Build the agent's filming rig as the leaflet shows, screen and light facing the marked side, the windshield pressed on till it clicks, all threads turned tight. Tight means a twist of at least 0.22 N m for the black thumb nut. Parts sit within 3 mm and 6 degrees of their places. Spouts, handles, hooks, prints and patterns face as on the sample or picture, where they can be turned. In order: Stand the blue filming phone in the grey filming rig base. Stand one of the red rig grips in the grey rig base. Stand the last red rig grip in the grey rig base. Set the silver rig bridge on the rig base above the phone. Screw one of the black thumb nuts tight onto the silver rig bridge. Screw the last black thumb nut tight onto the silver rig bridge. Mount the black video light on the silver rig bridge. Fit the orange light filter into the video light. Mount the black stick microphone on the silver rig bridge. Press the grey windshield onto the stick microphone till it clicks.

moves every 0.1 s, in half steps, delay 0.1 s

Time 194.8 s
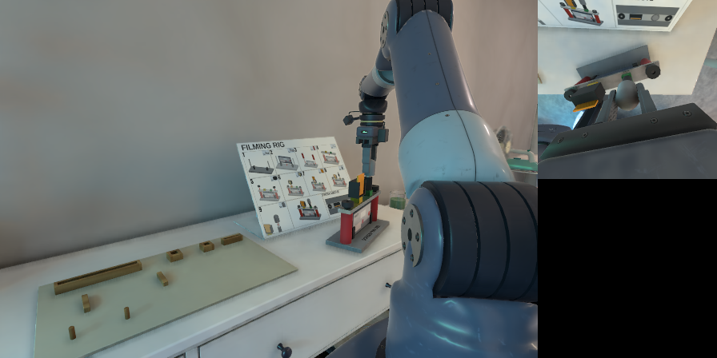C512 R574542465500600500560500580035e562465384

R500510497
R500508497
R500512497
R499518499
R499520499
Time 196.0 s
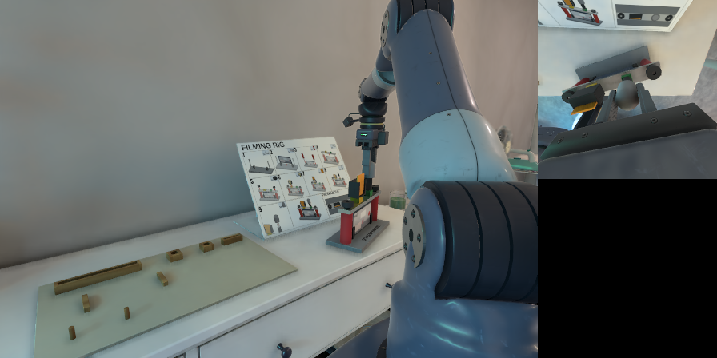C512 R574543465500600501560499580035e562465384

R500502500
R500502500500500500500
hold
hold
R499502499500500500515
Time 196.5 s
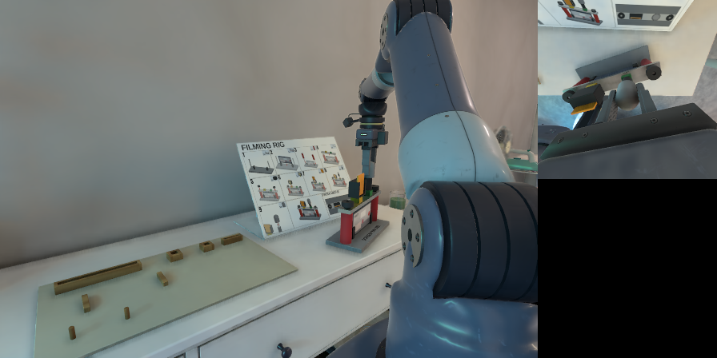C512 R574543465500600500560501580035e562465384

R500502497
hold
hold
hold
hold
R500484497
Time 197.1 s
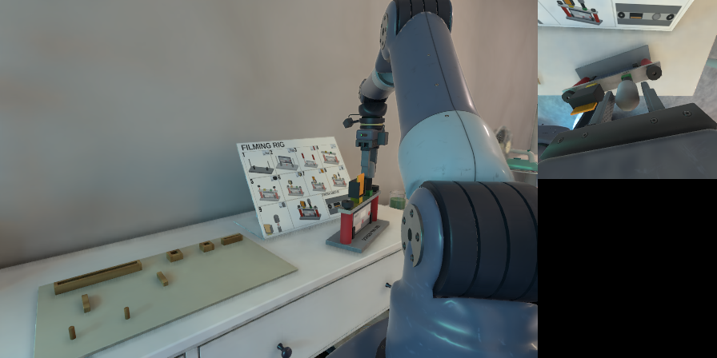C512 R574543465500600499560501580050e562465384

R500468497
R500456497
R500448497
R500438497
R499436490
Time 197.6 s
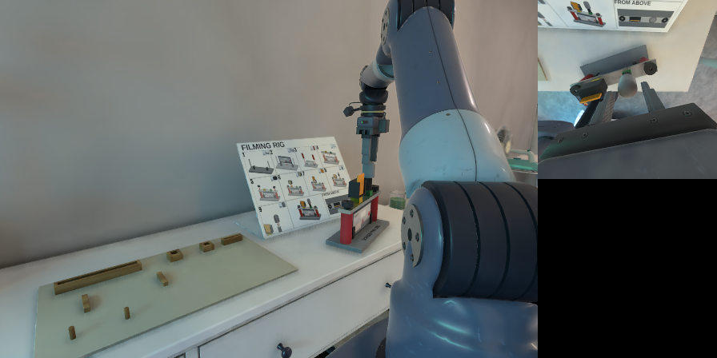C512 R574533465500600500560501580050e562464382

R497436467
R495438445
R496452433
R494470435
R496486449
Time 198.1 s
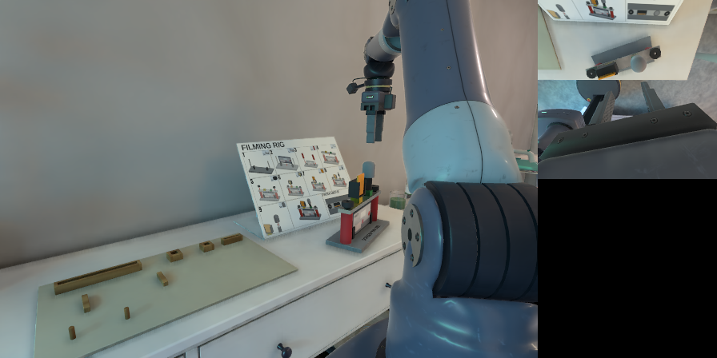C512 R573518454500600500560500580050e560455372

R497492467
R499496484
R500498494
hold
hold
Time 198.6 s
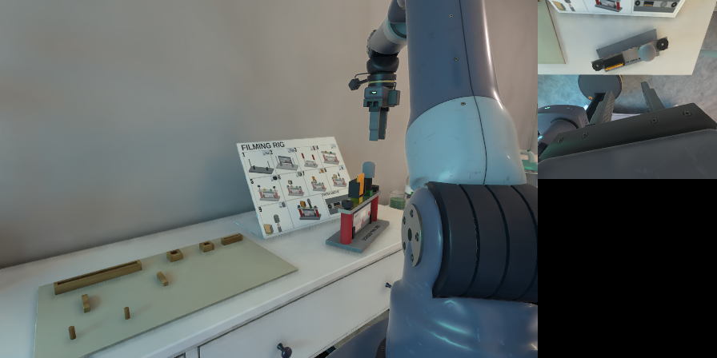C512 R573517448500600500560501580050e559451365

hold
hold
hold
hold
hold
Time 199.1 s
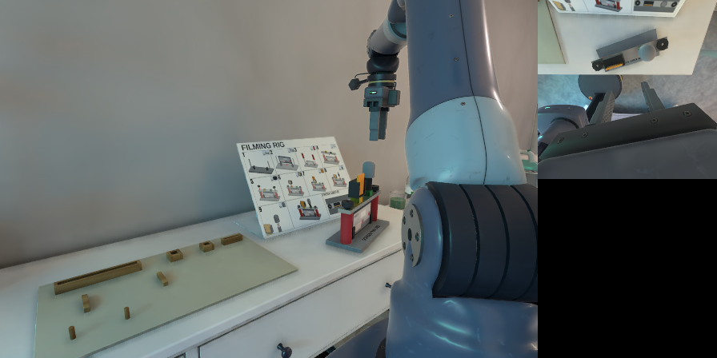C512 R573517448500600500560501580050e559451365

hold
hold
hold
hold
hold
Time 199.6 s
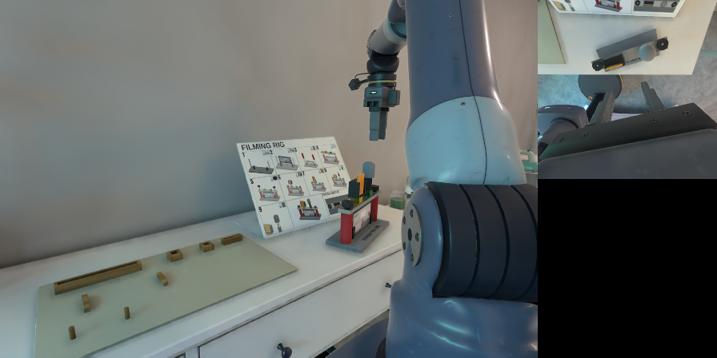C512 R573517448500600500560501580050e559451365

done
